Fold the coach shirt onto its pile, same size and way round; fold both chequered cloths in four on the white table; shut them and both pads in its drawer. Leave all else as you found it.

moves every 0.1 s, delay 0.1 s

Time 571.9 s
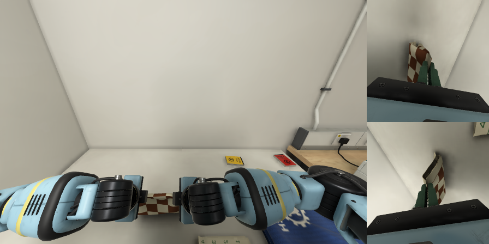C525 R496612322469577556500559419004e590571297 L461612322495581558500442581004e386573283 E500525

hold
hold
R500500500501500500500 L500500500501500500500
hold
L500500500
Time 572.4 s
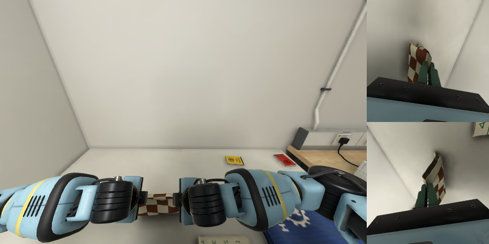C525 R496612322469577556500559419004e590571297 L461612322495581558500441581004e386573283 E500525

hold
R500500501 L500500501 B499500500
R500500502 L500500502 B498500500
R500500503 L500499503 B497500500
R500500504 L500499504 B496500500
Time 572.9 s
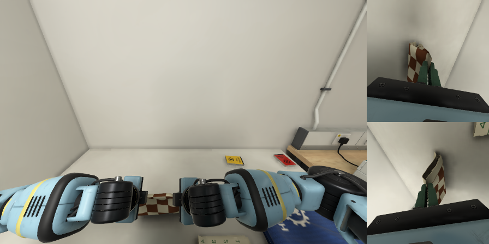C525 R496612322469577556500559419004e590571297 L461612323495581559500441581004e386573283 E500525

R500500506 L500500506 B495500500
R499500507 L500500507 B493500500
R499499508 L499500507 B492499500
R499499508 L499500508 B491499500
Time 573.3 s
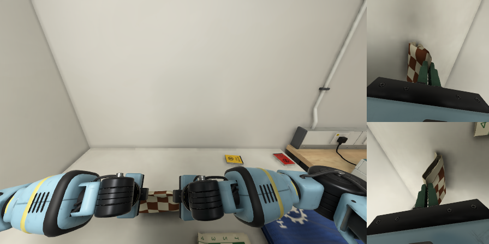C525 R496612326469577556500559419004e590571297 L461612326495581559500441581004e387573283 E500525

R500499509 L500499510 B490500500
R500500511 L500500511 B489500500
R499500512 L499500511 B489500499
R499500513 L499500513 B488500499
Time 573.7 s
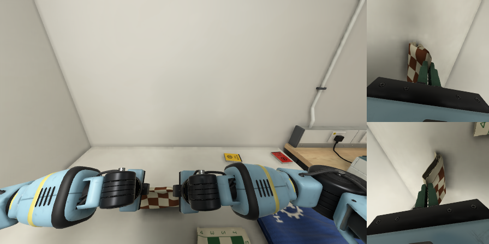C525 R496612330469577556500559419004e590570298 L461612330495581559500441581004e387573284 E500525

R499500513 L500499514e502495503 B487499500
R499500514 L499499514 B485499500
R500499514 L500499514 B485500500
R500499514 L500500514 B485500500
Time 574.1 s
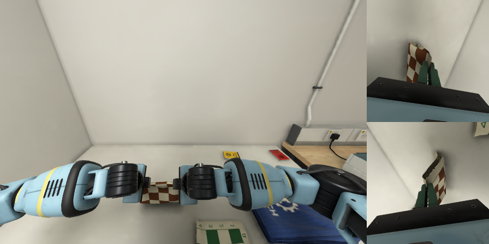C525 R496612335469577556500559419004e589570298 L460612335495581559500441581004e387571285 E500525

R499500516 L498501516 B484499500
R499500517e497495502 L499500517 B484499500
R500499517 L500499517 B483500499
R499500517 L499499516 B483500499
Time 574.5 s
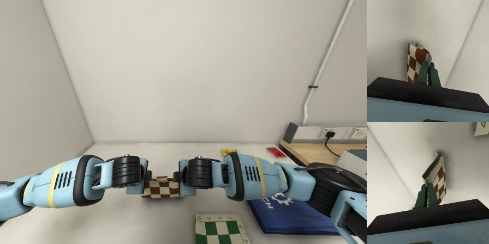C525 R495612342469577556500559420004e588569299 L460612342495581558500441581004e389571286 E500525

R498501517 L498500517 B483499500
R499500517 L499500518 B483499500
R500499517 L500500518 B483499500
R500499517 L499499517 B483500500
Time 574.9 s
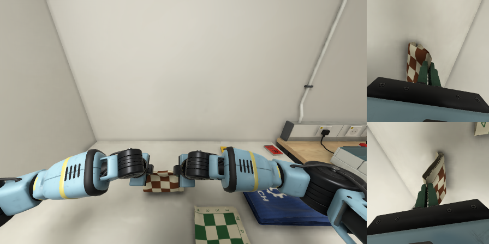C525 R495612351469577556500559419004e586568299 L460612351495581558500441581004e391571287 E500525

R499500517 L499499517 B483500500
R498500516 L499500516500499500500 B483500499
R499500517 L499500516 B483499499
R500499516 L500500516 B484499500
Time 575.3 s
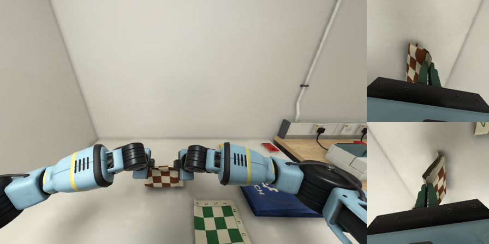C525 R495612357469577556500559419004e584568300 L460612357495581558500442581004e393570289 E500525

R500499515 L500500515 B485499500
R499500515 L499501515 B485500500
R498500515 L498500514 B485500500
R499500514 L499500513 B486500500
